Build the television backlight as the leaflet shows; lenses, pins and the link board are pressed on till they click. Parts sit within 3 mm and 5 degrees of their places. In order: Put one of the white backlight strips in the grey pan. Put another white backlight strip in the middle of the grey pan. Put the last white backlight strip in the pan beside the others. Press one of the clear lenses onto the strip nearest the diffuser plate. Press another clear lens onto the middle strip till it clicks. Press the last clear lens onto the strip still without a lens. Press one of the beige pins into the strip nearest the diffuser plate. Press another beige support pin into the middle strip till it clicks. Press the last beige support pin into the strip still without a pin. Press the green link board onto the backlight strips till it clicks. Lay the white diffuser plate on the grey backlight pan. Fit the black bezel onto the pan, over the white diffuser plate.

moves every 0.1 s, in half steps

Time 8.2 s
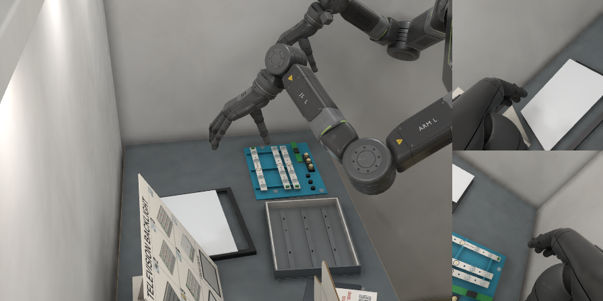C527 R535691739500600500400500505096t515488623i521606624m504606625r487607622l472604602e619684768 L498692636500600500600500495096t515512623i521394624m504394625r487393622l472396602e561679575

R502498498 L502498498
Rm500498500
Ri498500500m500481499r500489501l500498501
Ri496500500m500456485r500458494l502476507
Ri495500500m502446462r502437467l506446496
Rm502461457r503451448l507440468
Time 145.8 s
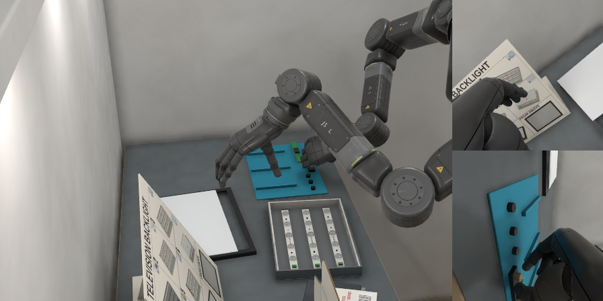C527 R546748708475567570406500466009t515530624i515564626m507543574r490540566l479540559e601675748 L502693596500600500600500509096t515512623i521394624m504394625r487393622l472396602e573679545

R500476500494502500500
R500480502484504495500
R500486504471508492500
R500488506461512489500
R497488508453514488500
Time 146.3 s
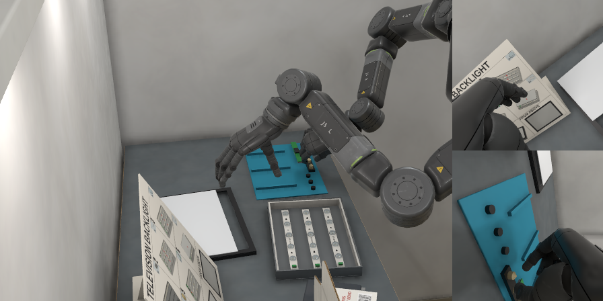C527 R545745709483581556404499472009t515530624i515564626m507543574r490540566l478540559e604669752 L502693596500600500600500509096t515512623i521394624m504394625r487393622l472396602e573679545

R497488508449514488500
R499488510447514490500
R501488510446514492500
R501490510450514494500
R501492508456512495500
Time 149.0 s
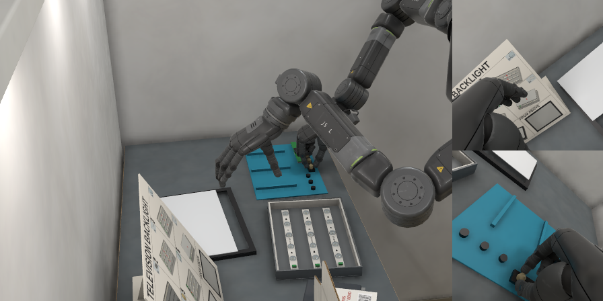C527 R545749710495600500401495490002t515534625i516558626m507543574r490540566l478540559e614654759 L502692596500600500600500509096t515512623i521394624m504394625r487393622l472396602e573679545

Rt501508497i501491496m500500499r500500499l501500499
R502500498t501514495i502486494m500500497r500500497l501500497
Rt502516494i503485494
R502496498m500500497r500500497l501500497
R500490498t502515495m500500497r500500497
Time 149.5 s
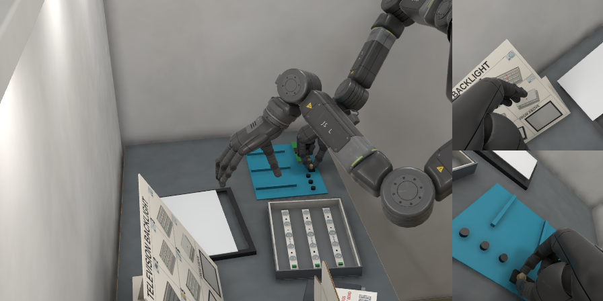C527 R545750710495600500401495490000t515535624i517556625m507543571r490540563l479540556e614654759 L502693596500600500600500509096t515512623i521394624m504394625r487393622l472396602e573679545

R500486498m500500497r500500497l500500498
R500482498m500500497r500500497l500500498
R502478498
R502476498m500500497r500501497l500501498
R501468490
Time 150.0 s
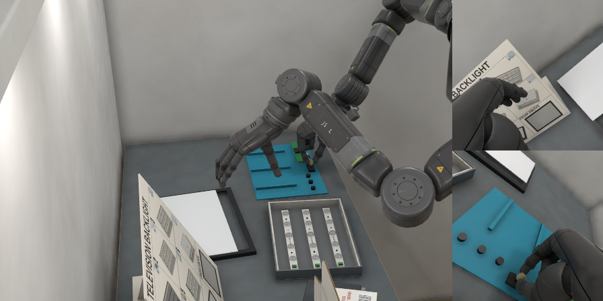C527 R545746710495600500401495490000t515535624i517556625m507543566r491540559l479540553e615652760 L502693596500600500600500509096t515512623i521394624m504394625r487393622l472396602e573679545

R496454478
R488450449500502500500t503515495m500501498r499501499l500501499
R476462414
R469478381500504500500e430566469
R466490369m500501499r500501499l500500499
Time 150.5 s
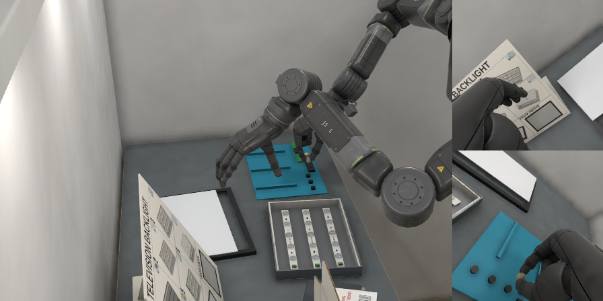C527 R541737696495600500400495492000t515535624i517556625m507544563r490541557l478542552e608657757 L502692596500600500600500509096t515512623i521394624m504394625r487393622l472396602e573679545

R466494367500504500500
R466498367500504498500
R468498367500504500500
R468496369500504500500e413570403
R468498367500504500500e416562394
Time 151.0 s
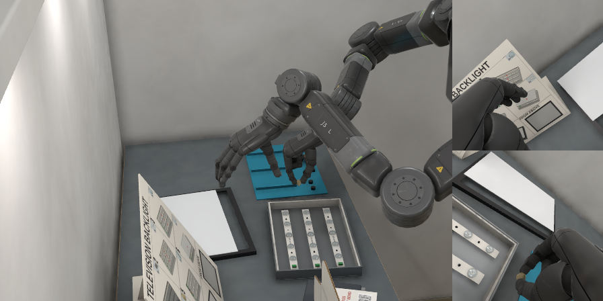C527 R532737664496600500400496495001t516535624i517556625m507545563r490542556l478541551e587677739 L502693596500600500600500509096t515512623i521394624m504394625r487393622l472396602e573679545

R466500369502504500500e422552386
R469510377500504500500e438546387
R474518392e453538396
R482530420500502502500e474532420
R489538455e492524451
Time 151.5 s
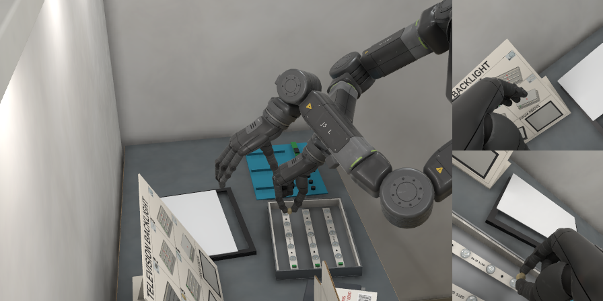C527 R525741636497600500400497498001t516535624i517556625m507545563r490542556l478541551e573688713 L502693596500600500600500509096t515512623i521394624m504394625r487393622l472396602e573679545

R497536482
R500522496
hold
hold
hold
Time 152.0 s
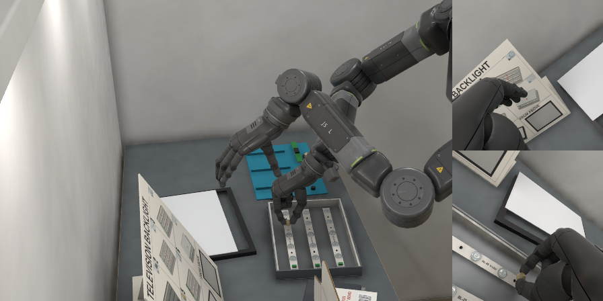C527 R524746634496600500400496498001t516535624i517556625m507545563r490542556l478541551e573690711 L502693596500600500600500509096t515512623i521394624m504394625r487393622l472396602e573679545

R504502500502500502500t504518494i502483493r500501500
R504506500504500506500t505524490i504476489
Rt505525489i504475488
Rt504525489
hold
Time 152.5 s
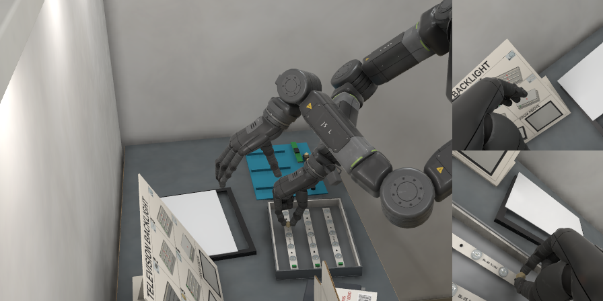C527 R524747634493600502400493498000t518536624i516556625m507545563r490543556l478541551e574691710 L502693596500600500600500509096t515512623i521394624m504394625r487393622l472396602e573679545

hold
R504502498t502527488i506472486
R506504498502500502500t502528487i506472485
R506506500i506471485
R502504502
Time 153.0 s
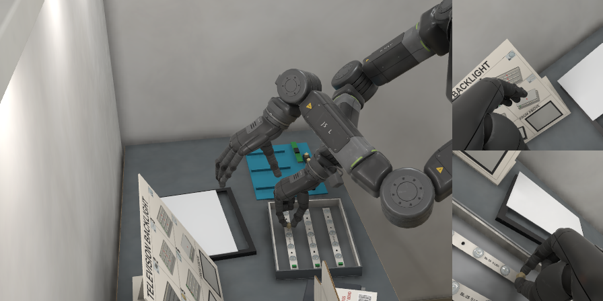C527 R525748634492600503400492498000t518536624i516556625m507545563r490543556l478541551e574691710 L502693596500600500600500509096t515512623i521394624m504394625r487393622l472396602e573679545

R500504502
R500504502
R502506502
R502506500
R504506500
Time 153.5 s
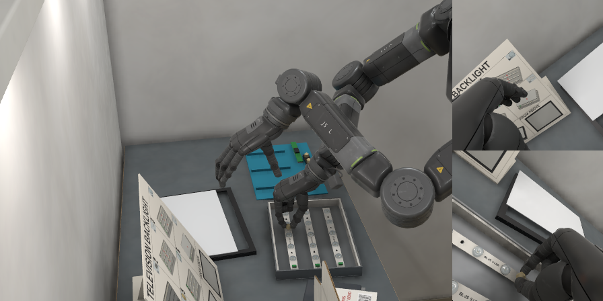C527 R524749634492600502400492498000t518536624i516556625m507545563r490543556l478541551e575691710 L502692596500600500600500509096t515512623i521394624m504394625r487393622l472396602e573679545

hold
Rt501528488
hold
hold
R504506502
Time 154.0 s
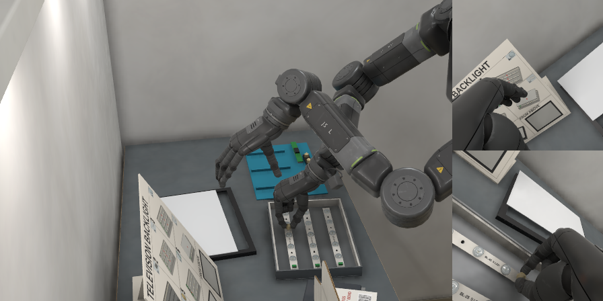C527 R524749634492600502400492498000t517536624i516556625m507545563r490543556l478541551e575692710 L502693596500600500600500509096t515512623i521394624m504394625r487393622l472396602e573679545

R504510502
R504514502
R506516502
hold
hold
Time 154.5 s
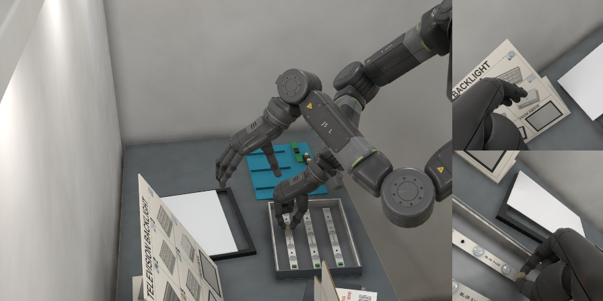C527 R524750634491600502400492498000t516536624i516556625m507545563r490543556l478541551e575692710 L502693596500600500600500509096t515512623i521394624m504394625r487393622l472396602e573679545

hold
R508516503
R508518503
R510522503
R510524503
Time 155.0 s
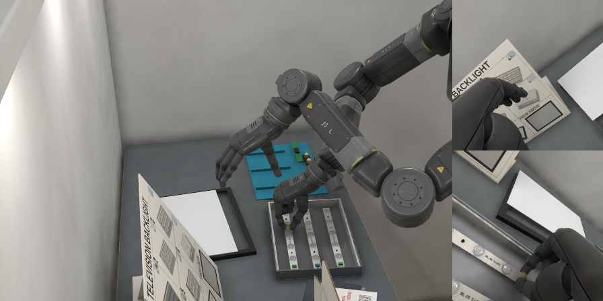C527 R524750635491600502400491498000t516537624i516557625m507545563r490543556l478541551e575692710 L502692596500600500600500509096t515512623i521394624m504394625r487393622l472396602e573679545

hold
hold
R510518505
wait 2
R510508505t501514495i503484494
R510498505t500499500i500499500
R508496505i500500499
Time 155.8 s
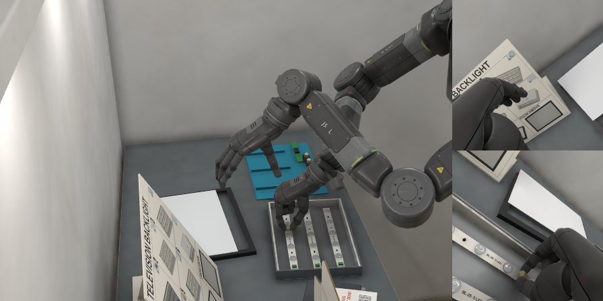C527 R525750634492600502400492498000t517538623i516559626m507545563r490543556l478541551e575692710 L502693596500600500600500509096t515512623i521394624m504394625r487393622l472396602e573679545

Rt500497500i500500499
Rt500498500i500500499
Rt500497500i500501500
R502492500t500497500i500502500
R502488498i499502500
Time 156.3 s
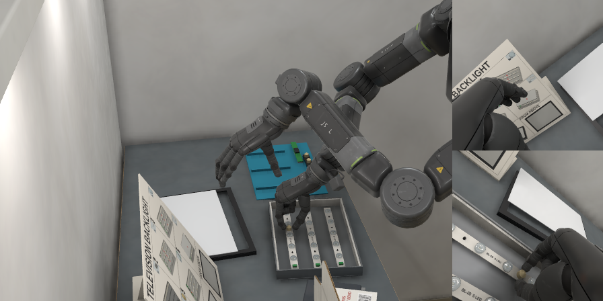C527 R525750635492600503400493498006t516533624i516562626m507545563r490543556l478541551e576692710 L502692596500600500600500509096t515512623i521394624m504394625r487393622l472396602e573679545

R500482498
R502482500m500500502r500498502l501499502e492490503
R502478500t499499501m500498507r500499504l501498505
R502474502t499498501m500499505r500499503l500499504
R505458514m499499507r500499506l500499502
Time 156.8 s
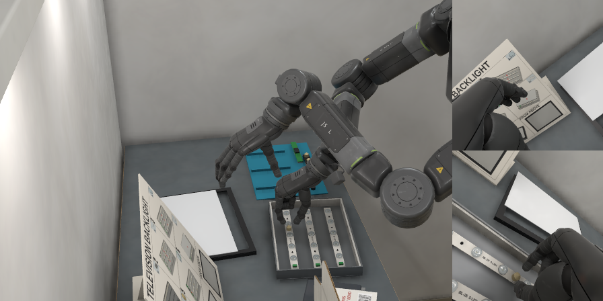C527 R525746635492600503400492498007t516531624i515564626m507544567r490541559l479540554e574690711 L502693596500600500600500509096t515512623i521394624m504394625r487393622l472396602e573679545

R509446535m499500505l500500502
R519452576500498500500m500500505r500499504
R526468610498496498500r500500502e542452607
R532486635r500500502l500500502e561442625
R534492639498496498500e573434620
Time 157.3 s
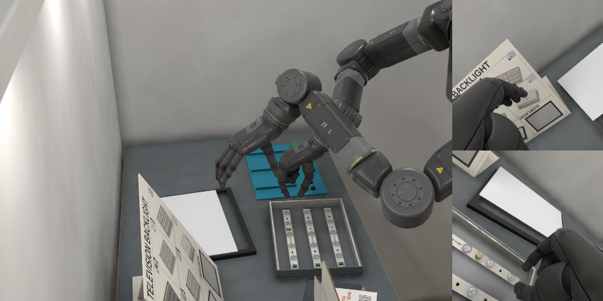C527 R530737654493600502400493496008t515530624i515564626m507544574r490540565l478540557e581681730 L502692596500600500600500509096t515512623i521394624m504394625r487393622l472396602e573679545

R536498641e586428613
R534496639500496498500l501500501e591420601
R532498639500496498500e592412587
R534500639498496498500
R534500637l500500501
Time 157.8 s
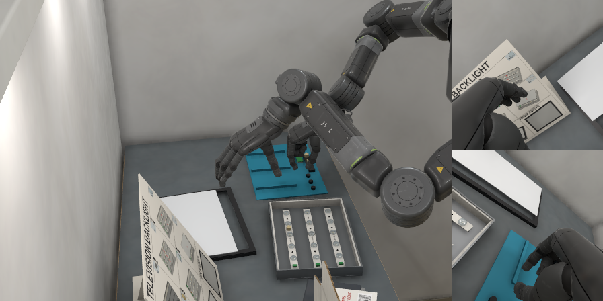C527 R537737688494600501400494493008t515530624i515564626m507544574r490540566l479540559e603662754 L502692596500600500600500509096t515512623i521394624m504394625r487393622l472396602e573679545

R534502637498498498500
R529506624500496498500
R526514608500496498500
R520528576
R513536543
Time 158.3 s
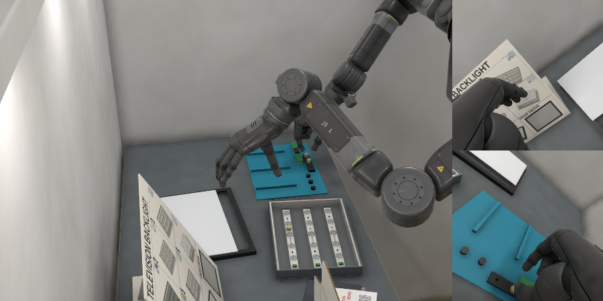C527 R544740717496600500401496491008t515530624i515564626m507544574r490540566l479539560e618645761 L502692596500600500600500509096t515512623i521394624m504394625r487393622l472396602e573679545

R505528514
hold
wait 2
R502496498
hold
R500502500
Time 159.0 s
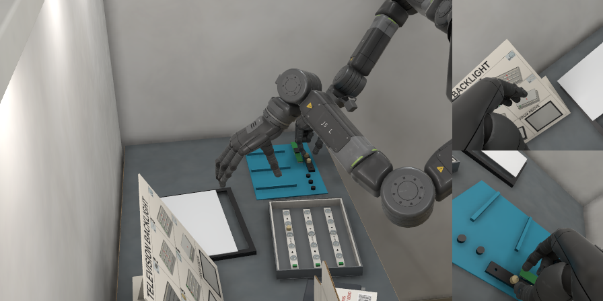C527 R545744719496600500401496490008t515530624i515564626m507544574r490540566l479539560e618646761 L502692596500600500600500509096t515512623i521394624m504394625r487393622l472396602e574679545

R498512498
R498520498
R498522498
R500518498
R500514498
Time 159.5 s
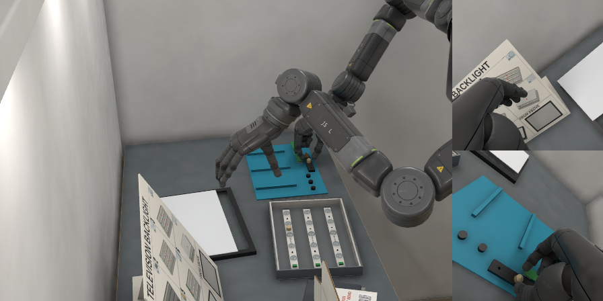C527 R544748719496600500401496490008t515530624i515564626m507544574r490540566l479539560e616649760 L502693596500600500600500509096t515512623i521394624m504394625r487393622l472396602e573679545

R502508498
hold
hold
hold
R500496498500498500500t500505500i501494500
hold
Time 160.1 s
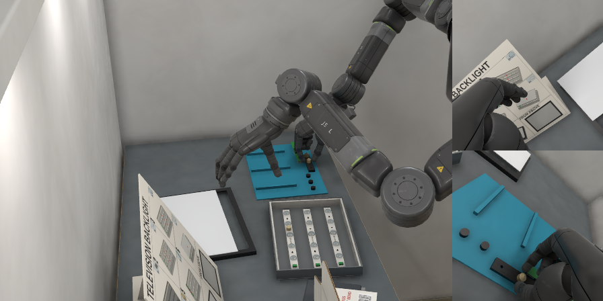C527 R544749719496600500401496490004t515533625i516561626m507544574r490540566l479539560e615650760 L502692596500600500600500509096t515512623i521394624m504394625r487393622l472396602e573679545

R500498500500500500500t500505500i501493500
Ri501493500
R502498498t500505498i501494498r500500499
Rt501512496i502489495m500500497r500500497l500500498
Rt502517494i503485493
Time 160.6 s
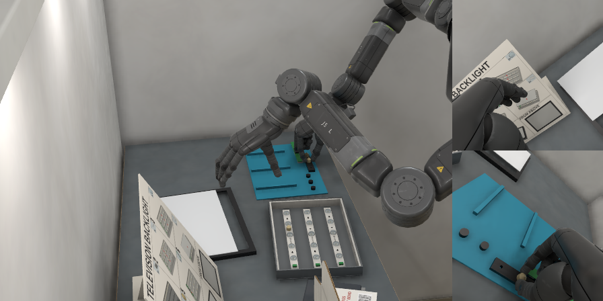C527 R544749719496600500401496490000t515535624i516557626m507544572r490540564l479540559e615650760 L502693596500600500600500509096t515512623i521394624m504394625r487393622l472396602e573679545

Rm500500497r500500497l501500497
R502494498t502517494i502485494m500500497r500500497
R502490498m500500497r500500497l501501498
R500486498t503516495m500500497r500500497l500500498
R500482498
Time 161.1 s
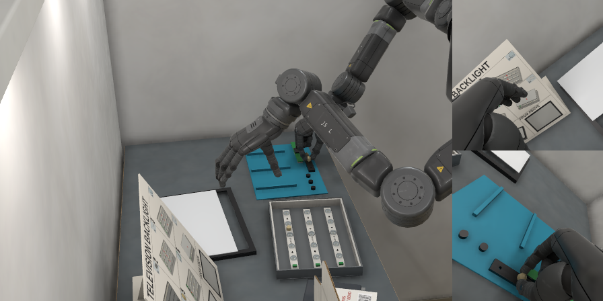C527 R544748719496600499401496490000t514535624i517556625m507544568r490540560l479540555e616650760 L502692596500600500600500509096t515512623i521394624m504394625r487393622l472396602e573679545

R502480500t504516495m500500497r500501497l500500498
R502478500
R501468490m500500497l500501498
R498452472t504516494m500501498r499501498l500501498
R496448440500502500500
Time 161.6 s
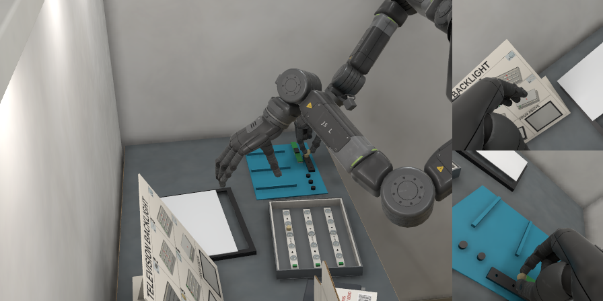C527 R544740716496600500401496490000t515536624i517556625m507544564r490541557l478541552e617646761 L502692596500600500600500509096t515512623i521394624m504394625r487393622l472396602e573679545

R493460401
R491478371500502500500t504516495m500500499r500502499l500501499
R490490359500502500500e426580466
R490496357500504500500e415586454
R489496355500504500500
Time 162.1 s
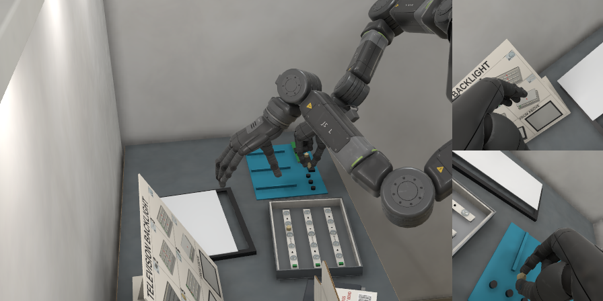C527 R542737688496600499400496492000t515535624i517556625m507545563r490543556l478542551e604660755 L502693596500600500600500509096t515512623i521394624m504394625r487393622l472396602e573679545

R491496355500504500500
R491498353500504500500
R490498357e415586396
R490500357500504500500e418574384
R492506363e429564380
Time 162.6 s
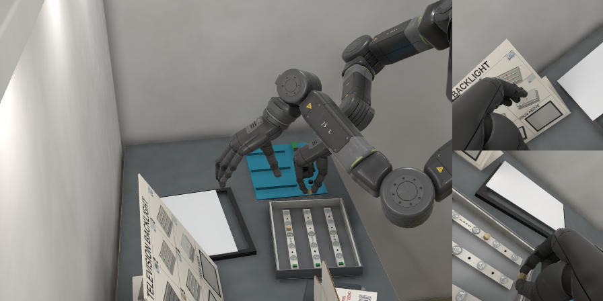C527 R539737654496600499400496496000t515535624i517556625m507545563r490543556l478542551e584682732 L502693596500600500600500509096t515512623i521394624m504394625r487393622l472396602e573679545

R493516375500504500500e446556384
R495528405
R498540444t505516494
R502538478
R502522494
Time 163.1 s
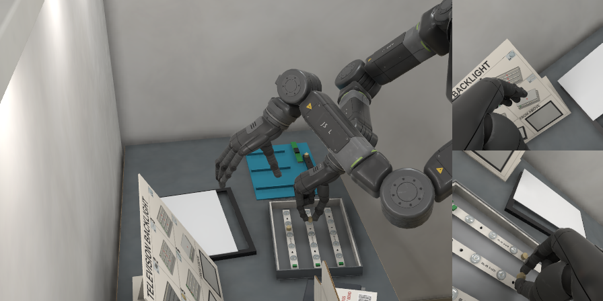C527 R537744634497600500400497497000t517535624i517556625m507545563r490543556l478542551e577692713 L502693596500600500600500509096t515512623i521394624m504394625r487393622l472396602e573679545

hold
hold
hold
R502504502502500500500t502519493i503482493
R502508504504500500500t503526489i504476489
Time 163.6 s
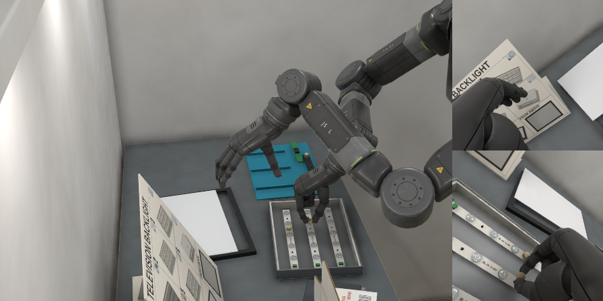C527 R537746634496600500400496497000t517536624i518557626m507545563r490543556l478542551e577692713 L502693596500600500600500509096t515512623i521394624m504394625r487393622l472396602e573679545

R502510504506500500500i504475488
R502506502i503474487
R504504500504500500500t503526489i505475488
hold
R502498500
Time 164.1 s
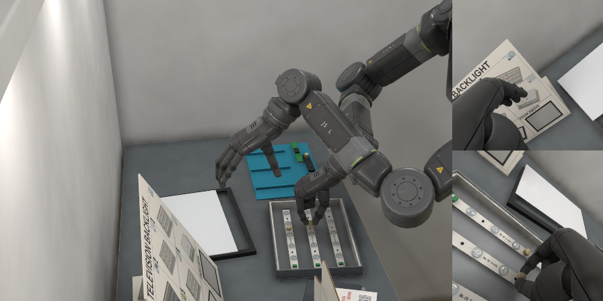C527 R538747635496600504400496497000t517536624i516557625m507545563r490543556l478542551e577693712 L502693596500600500600500509096t515512623i521394624m504394625r487393622l472396602e573679545

hold
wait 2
R504500498498500502500t504528487i506473486
R504504496496500502500t504529486i506471485
R504506496t504530486
R502504500
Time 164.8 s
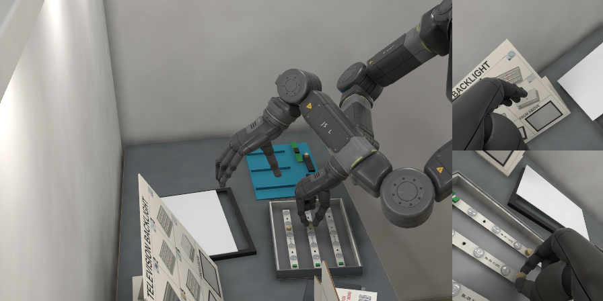C527 R538748634496600502400496497000t517536624i516556625m507545563r490543556l478542551e578694713 L502693596500600500600500509096t515512623i521394624m504394625r487393622l472396602e573679545

R500504502
R500504502
R502504500
R504506500
hold
